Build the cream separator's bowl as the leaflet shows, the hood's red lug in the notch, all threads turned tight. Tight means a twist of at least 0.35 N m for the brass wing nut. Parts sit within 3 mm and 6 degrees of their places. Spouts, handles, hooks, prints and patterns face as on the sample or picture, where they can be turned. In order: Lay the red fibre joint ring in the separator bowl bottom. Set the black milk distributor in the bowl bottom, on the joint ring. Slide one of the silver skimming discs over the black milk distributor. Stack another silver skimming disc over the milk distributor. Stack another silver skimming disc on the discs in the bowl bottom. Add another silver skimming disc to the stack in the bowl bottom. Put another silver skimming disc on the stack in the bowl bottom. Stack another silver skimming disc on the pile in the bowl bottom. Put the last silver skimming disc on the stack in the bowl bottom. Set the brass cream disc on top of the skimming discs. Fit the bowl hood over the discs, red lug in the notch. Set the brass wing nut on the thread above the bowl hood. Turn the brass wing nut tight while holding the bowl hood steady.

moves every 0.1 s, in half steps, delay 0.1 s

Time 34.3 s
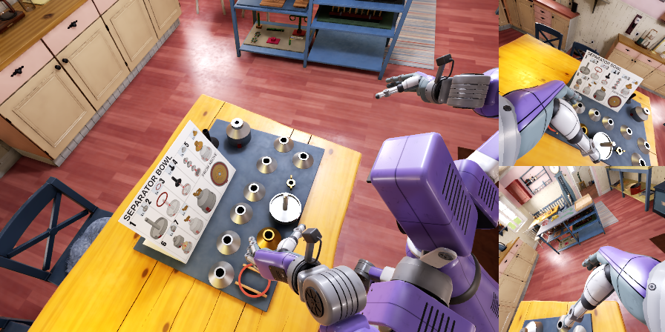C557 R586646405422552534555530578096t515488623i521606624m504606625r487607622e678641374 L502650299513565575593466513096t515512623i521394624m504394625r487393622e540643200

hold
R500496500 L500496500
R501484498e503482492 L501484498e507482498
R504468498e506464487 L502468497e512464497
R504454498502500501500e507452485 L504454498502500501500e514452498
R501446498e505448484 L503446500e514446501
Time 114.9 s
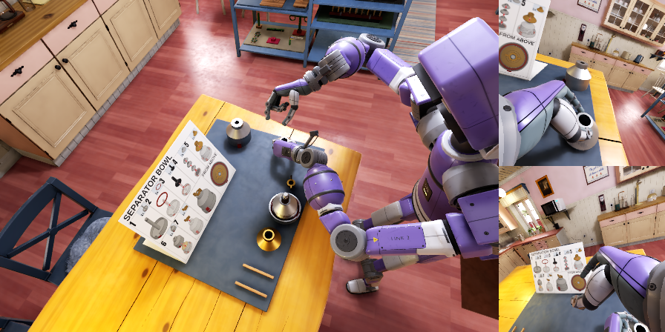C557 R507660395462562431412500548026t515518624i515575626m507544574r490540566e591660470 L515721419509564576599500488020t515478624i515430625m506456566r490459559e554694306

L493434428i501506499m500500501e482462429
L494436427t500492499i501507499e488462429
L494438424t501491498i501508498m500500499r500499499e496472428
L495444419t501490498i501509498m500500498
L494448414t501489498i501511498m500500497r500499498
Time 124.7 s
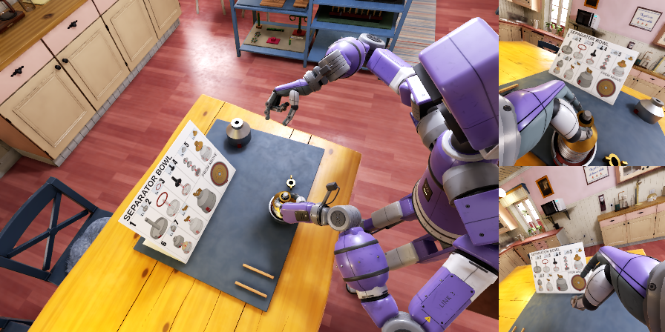C557 R507660395462562431412500548029t515516624i515578626m507544574r490540566e591660470 L511706349479565573596499529019t516478624i515432626m507455563r490457556e571689251

Rt500491500 Lt500501500i500498500
L500500500496500499500t500501500i500498500
R499502502500502500500 L501498498t500502500i500497500
R492512514500508500500 L504482485503498500500t500508500i500491500m500501504r500502504
R482526529501516498500 L506466469509494502500i500491500m500502507r500503506
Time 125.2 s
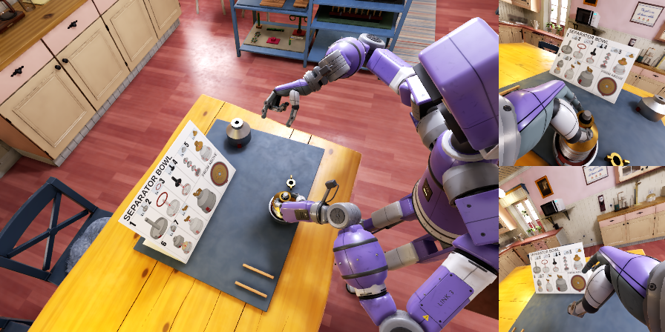C557 R507661395461562432413500549046t515505624i515588626m507544574r490540566e591660470 L512706349479568571596498529024t516481624i515428626m507455563r490457556e570688252

R471542546502524497500 L505446448508492503500t500504500m500502507r500503507
R462554557502532497500 L505434433504490501500m499500506r500501506e528452448
R456560565504536495500 L500428423502490501500m499499505e534440445
R456560565504538495500 L495430419502490501500r500500503e538442449
R456562565504538495500 L492432420502488501500e541444451
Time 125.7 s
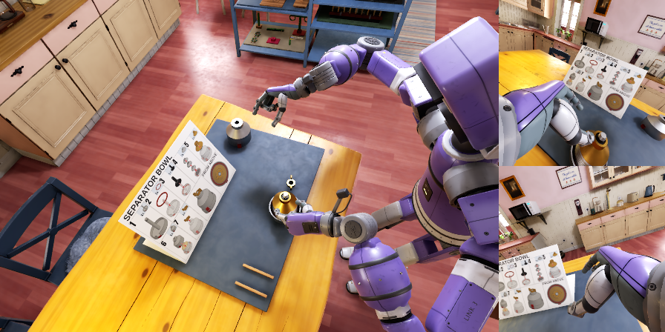C557 R497674410447565446429501570046t515505624i515589626m507544574r490540566e592663470 L512689332472564572593499537033t516486624i515420626m506457573r490460565e577679241

R456562565504538495500 L492430417502488501500
R457558563502536497500 L492430420502490501500
R457560563504536495500e472522483 L492432420502490501500
R457560563504536495500 L492432420502490501500
R460554557504534498500 L493438425502490501500
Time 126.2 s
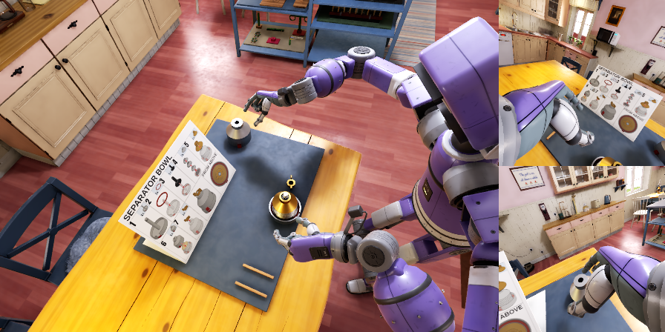C557 R484691429435569468457501590046t515505624i515589626m507544574r490540566e586670466 L510670309463562569588499547033t516486625i515420626m506456574r490460566e590665229

R467546545502528497500 L493452441500492500500
R478530531502520497500 L496468461500494500500
R490514515 L498484480
hold
hold
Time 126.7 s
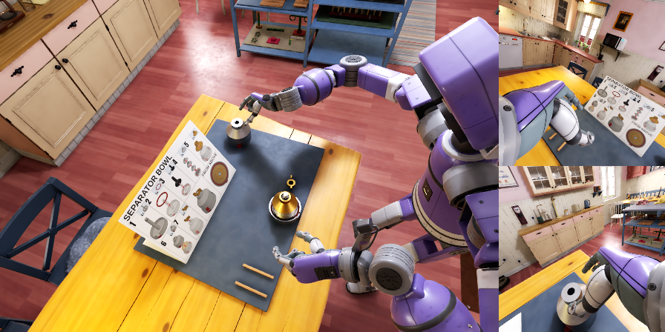C557 R477700438432571482474500597046t515505624i515589626m507544574r490540566e580675462 L509660298460562567585499552033t516486625i515420626m506456574r490460566e597659226

hold
R498500499
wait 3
R491510498t500506500i500496500
R482522496
R477532494i500496500
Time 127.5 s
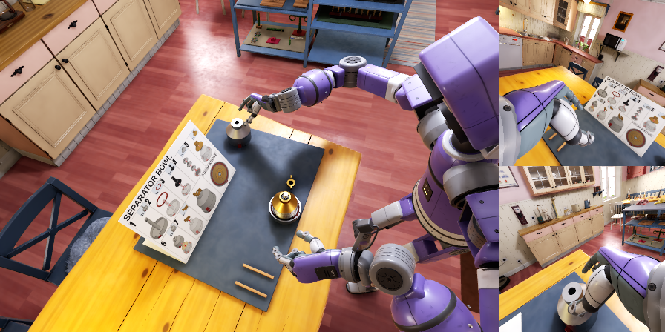C557 R476701438432571482474500597043t515508624i515587626m507544574r490540566e580675461 L509660298460562567585499552033t516486625i515420626m506456574r490460566e597659226

R474534494502500501500t500504500i500496500
R477530494t500504500i500496500
R484522495i500496500
R493512499t500503500i500495500
R498504499t500503500i500495500
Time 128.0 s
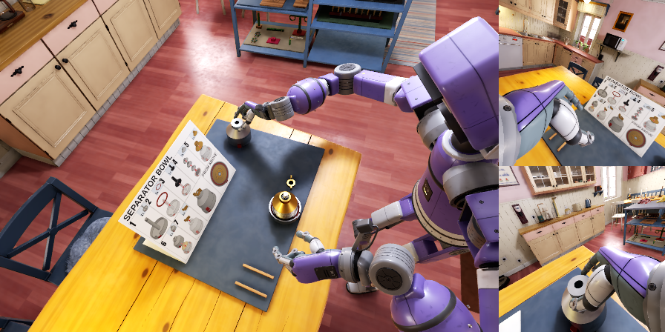C557 R471709436432571482474500597033t515514624i515581626m507544574r490540566e576680457 L509661298460562567585499552033t516486625i515420626m506456574r490460566e597659226

Rt500504500i500495500
Rt500504500i500495500
Rt500499500i499500500
Rt501508499i501491499m500500499r500500499
Rt501518497i502481496m500500497r500500497
Rt502526494i503474493
R501498498m500500497r500500497
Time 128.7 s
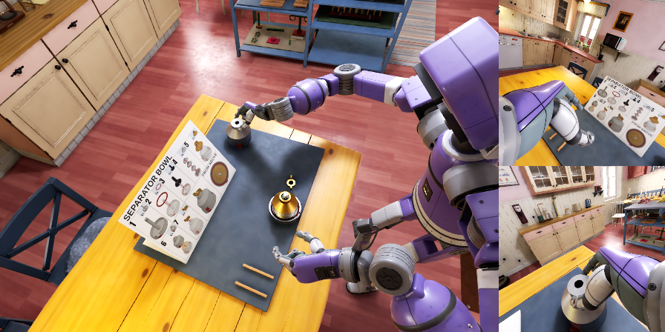C557 R471709436432571482474500597027t515517624i515575625m507544573r490540564e576680457 L509661298460562567585499552033t516486625i515420626m506456574r490460566e597659226

R506490489500496500500t502527494i503474493m500500497r500500497e501490506
R510478477500492500500m500500497
R516462464499486502500m500500497r500500497
R525452453500482500500m500500497
R530446440500478500500m500500497r500501497
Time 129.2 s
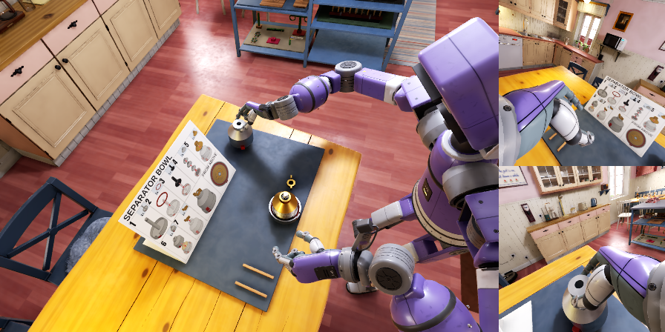C557 R473703430433571477467500594026t514518624i515574625m507544568r490540560e576678458 L509660298460562567585499552033t516486625i515420626m506456574r490460566e597659226

R534438428500472500500
R536442426500472500500m500500497r500501498e501476508
R538444420500472500500
R538448417500470500500t504526493m500501498r500501499
R538454417498470499500
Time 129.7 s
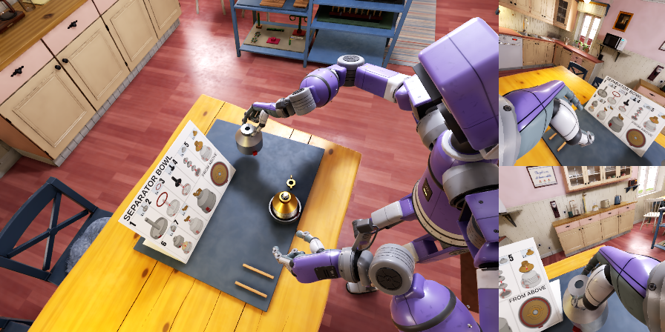C557 R484688409441571461445499583026t514518624i515574625m507544564r490542557e577673460 L509661298460562567585499552033t516486625i515420626m506456574r490460566e597659226

R539458416498470499500
R541462413500470500500e480490489
R543468411500470500500e477490487
R542472408500470500500e472494480
R541480410500472500500e469500475
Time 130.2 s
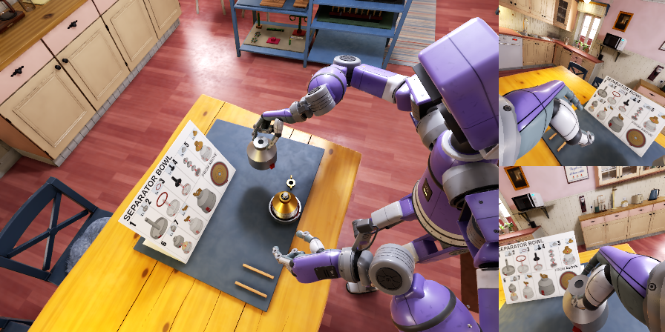C557 R496678385454571446424499564026t514519624i515575625m507545563r490542556e572671457 L509661298460562567585499552033t516486625i515420626m506456574r490460566e597659226

R539484409497472500500e467502471
R541488407498470499500e465504467
R540492411500472500500e465504464
R537496422500476500500e469504465
R529500438500482500500e477506471
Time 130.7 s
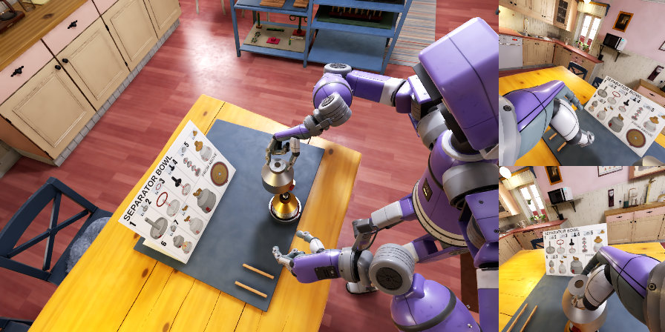C557 R507675360469571436410499543026t514519624i515575625m507545563r490542556e563671449 L509661298460562567585499552033t516486625i515420626m506456574r490460566e597659226

R520500455500486500500e483504479
R515502471498490499500e490504487
R508500486
hold
hold
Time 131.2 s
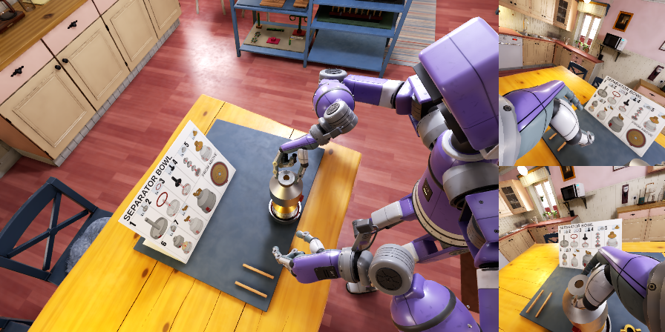C557 R512675351476570433406500534026t514519624i515575625m507545563r490542556e558672443 L509661298460562567585499552033t516486625i515420626m506456574r490460566e597659226

hold
hold
R501516498499506502500
R501532498499512502500
R501544498
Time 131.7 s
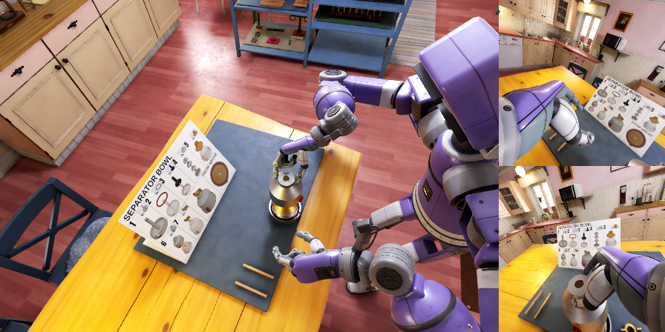C557 R512678351474570434407500537026t514519624i515575625m507545563r490542556e559673443 L509661298460562567585499552033t516486625i515420626m506456574r490460566e597659226

R502552501
R502556501e517526508
R500558500e517526508
R500556500e518526507
R502554501e519526505
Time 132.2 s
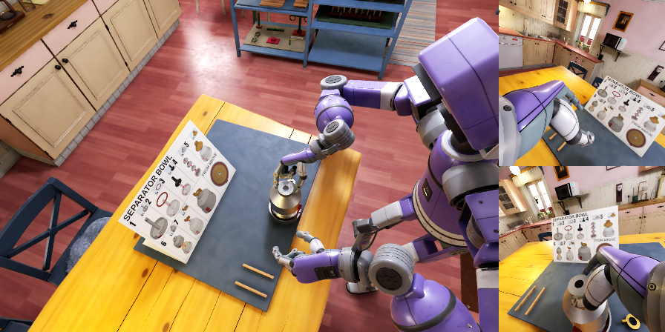C557 R512693351472570434408500539026t514519624i515575625m507545563r490542556e562681444 L509661298460562567585499552033t516486625i515420626m506456574r490460566e597659226

R502542501e515520504
R500528500e510514500
R500512500e504506501
Re500502500
hold
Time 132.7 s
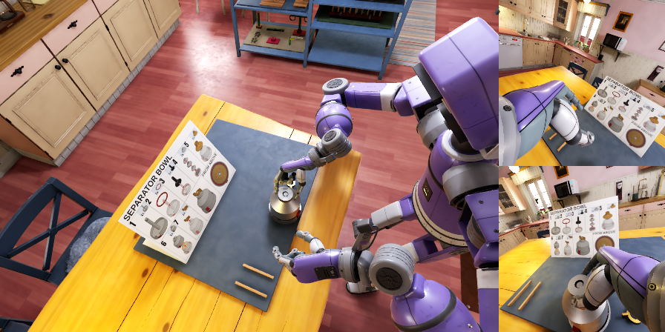C557 R512701351472570434408500539026t514519624i515575625m507545563r490542556e565686444 L509661298460562567585499552033t516486625i515420626m506456574r490460566e597659226

hold
hold
hold
R500500500499502502500
R500502500
